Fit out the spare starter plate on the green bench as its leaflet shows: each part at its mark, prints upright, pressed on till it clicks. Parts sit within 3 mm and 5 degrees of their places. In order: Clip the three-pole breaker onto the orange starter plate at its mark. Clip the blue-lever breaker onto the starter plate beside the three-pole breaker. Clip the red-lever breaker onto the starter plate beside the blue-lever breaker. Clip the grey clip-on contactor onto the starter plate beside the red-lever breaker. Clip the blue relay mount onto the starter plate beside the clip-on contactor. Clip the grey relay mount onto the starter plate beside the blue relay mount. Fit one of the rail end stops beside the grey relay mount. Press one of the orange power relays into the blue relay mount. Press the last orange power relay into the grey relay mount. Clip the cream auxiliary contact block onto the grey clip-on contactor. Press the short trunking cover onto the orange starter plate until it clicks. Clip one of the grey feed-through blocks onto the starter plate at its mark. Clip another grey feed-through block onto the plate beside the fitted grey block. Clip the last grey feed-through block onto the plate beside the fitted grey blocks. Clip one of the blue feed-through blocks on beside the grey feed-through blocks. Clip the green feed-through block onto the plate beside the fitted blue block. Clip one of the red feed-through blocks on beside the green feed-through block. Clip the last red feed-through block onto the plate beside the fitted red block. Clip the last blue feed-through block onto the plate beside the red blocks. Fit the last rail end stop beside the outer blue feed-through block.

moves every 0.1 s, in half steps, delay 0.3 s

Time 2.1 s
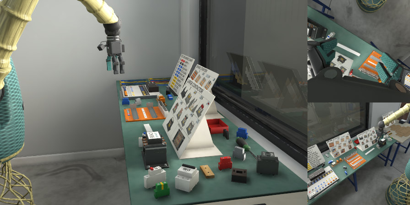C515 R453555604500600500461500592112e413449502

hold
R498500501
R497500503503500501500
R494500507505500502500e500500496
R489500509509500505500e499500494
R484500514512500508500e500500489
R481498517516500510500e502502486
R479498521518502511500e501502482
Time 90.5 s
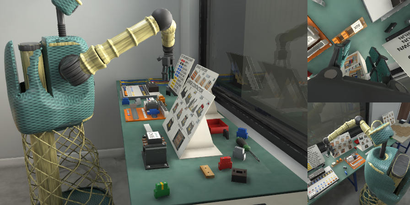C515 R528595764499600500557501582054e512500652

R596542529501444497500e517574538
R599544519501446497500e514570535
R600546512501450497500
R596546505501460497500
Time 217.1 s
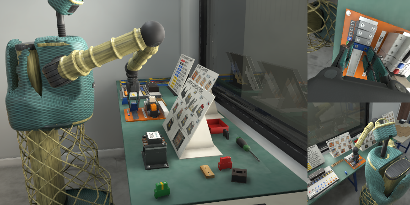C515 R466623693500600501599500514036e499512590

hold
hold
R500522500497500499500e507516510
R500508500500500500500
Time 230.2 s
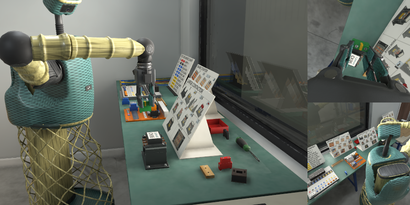C515 R489581560500600499596500529036e392514493

R478508611503506501500
R478512611503506501500
R478516611501506502500
R478518611500506500500e572476548
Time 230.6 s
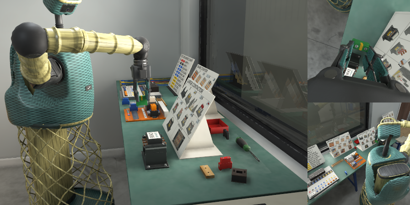C515 R484582584500600499597500524036e403507500

R479520613502506499500e575482554
R480524610503506501500e577482559
R480526610503506501500e581482567
R481528609502506499500
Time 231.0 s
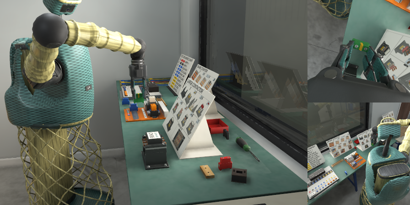C515 R479585608500600499598500519036e419501511

R481532609502504499500
R481534609
R481536609
R482538607
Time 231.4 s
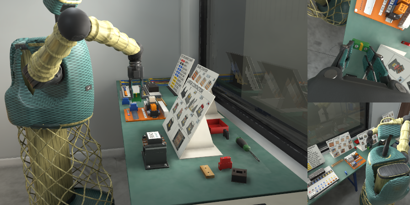C515 R475591631500600499599500515036e436497527

R484540606502502499500
R487542607
R487544607e571520604
R488548604e565526605
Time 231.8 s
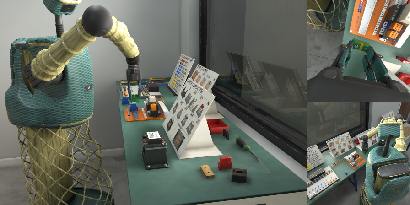C515 R471599654500600499599500514036e453496548

R489552593
R492550580
R494540555
R499530531
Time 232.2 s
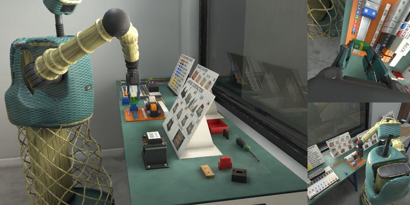C515 R468609676500600499599500514036e466500571

R499516513
hold
hold
hold
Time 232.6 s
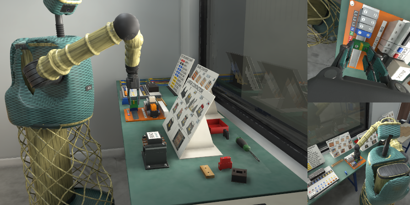C515 R467617686500600500599500514036e471503580

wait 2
R501500497
R500500496
hold
R500500500
hold
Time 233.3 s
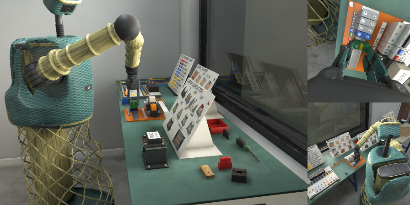C515 R467617686500600500599500514036e471503580

hold
hold
hold
hold
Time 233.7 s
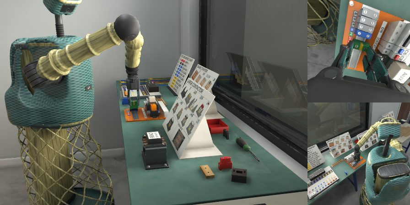C515 R467618686500600500599500514036e471503580

hold
R498506505501500502500
R498510510
R499514512
R499514512
R498514510
R500512504
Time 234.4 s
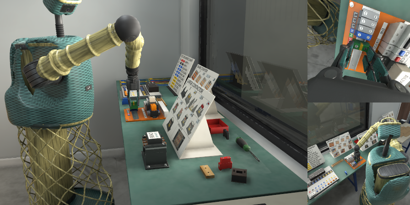C515 R467619687500600500599500514036e472505581

R501514502
R500516500
R500520500497498499500
R499524498
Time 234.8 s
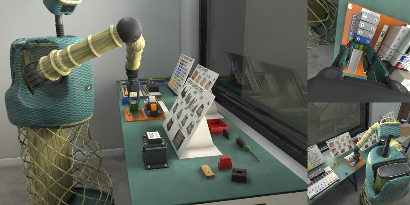C515 R467623689500600501599500514036e473507583

R501530497496500500500
R501534497
R499536498
hold
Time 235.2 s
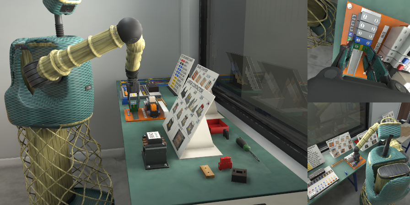C515 R466623689500600501599500514036e474507584

hold
R500522500496500502500
R500508500498500501500
R498502501500500500500
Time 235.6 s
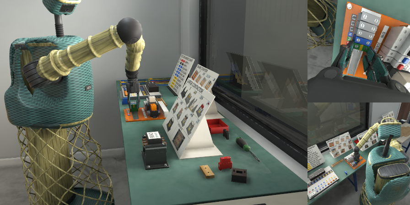C515 R466623689500600502599499514036e474507583

R498498501
R498496501
R500496500
hold
hold
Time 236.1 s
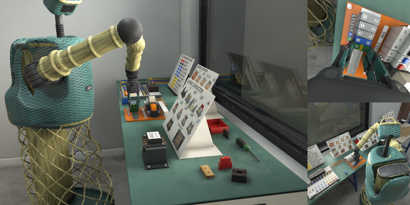C515 R466623689500600502599499514036e473507583

R500496500500500500514
hold
hold
hold
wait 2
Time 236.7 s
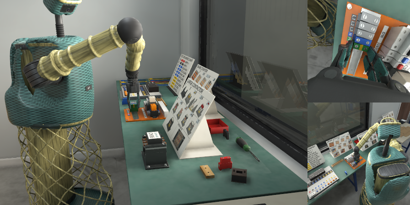C515 R466623689500600502599499514051e473507583

hold
R498488501
R500474500
R503458497
R508448490
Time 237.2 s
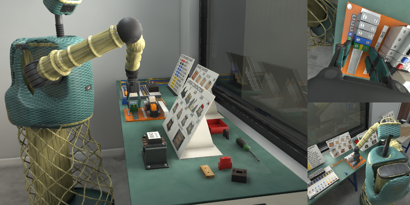C515 R466623689500600502599499514051e473506583

R524438471
R543432454498500501527
R559438445
R571452444498498501500
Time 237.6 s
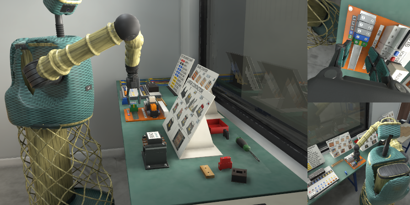C515 R468613687500600502599499514051e469501577

R584472447494498501500
R593488449490498498500
R597504452490498498500
R596514454488498499500
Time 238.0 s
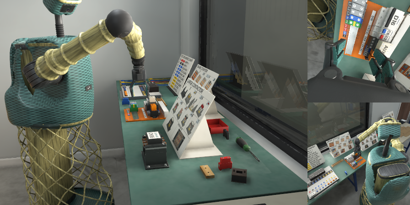C515 R481601675500600501599500515078e463499564

R596520454488498497500
R597522458488498497500
R597526458488498497500
R597530458488498497500
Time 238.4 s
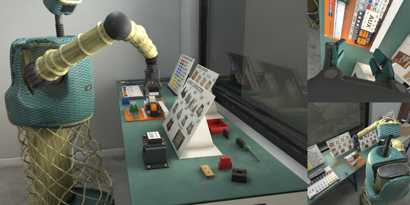C515 R502601664500600493599501516078e464503562

R597530458489498496500
R596530459491498495500
R590532461492498497500
R580532464
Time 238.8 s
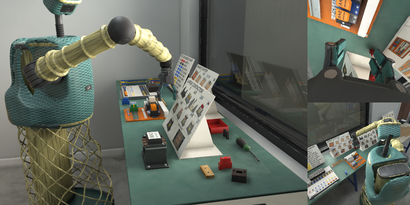C515 R523607655501599485598501517078e468508565

R553528476
R524522489498500496500
R504512500
R499506503
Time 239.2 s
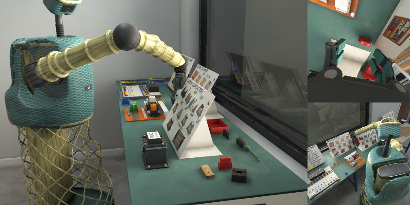C515 R541613646502598481598502518078e472515568

R501502502
hold
hold
R498500501
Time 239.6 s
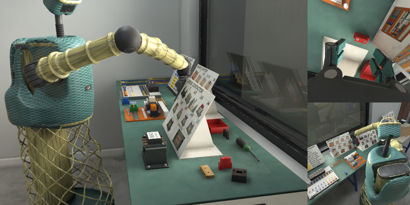C515 R543615646503598480598500518078e472516568

hold
hold
R498510501500500500477
R496524502
R497534503
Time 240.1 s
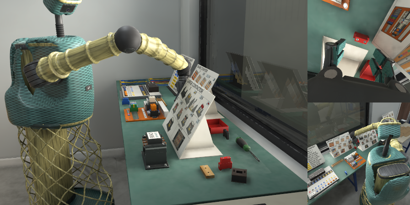C515 R543616645503598480598500518078e472516568

R499536503500500500489
R499530503
R498520501500500500481
R499512498
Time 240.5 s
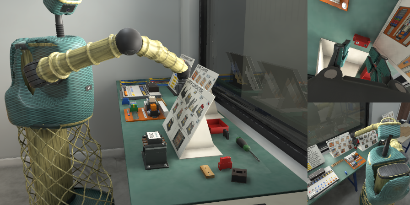C515 R542622646503598480598501518045e474519569

R499506498
hold
hold
R500496500
